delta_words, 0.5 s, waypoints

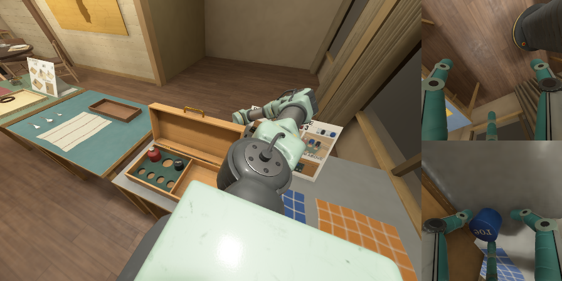R 111 649 491, -17 92 -35, 98 21 7, 76, tips 0 -46 146, 40 23 146, -40 23 147. L -328 285 -591, 0 100 0, 39 0 92, 142, tips 0 82 147, 71 -41 147, -71 -41 147. Base. Head -67 46. Camera 1482, 0 72 70, 100 0 0

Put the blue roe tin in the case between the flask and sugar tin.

R right 0 close 14t500508500i493497500m507496500 L right 0 B500500500 E501500
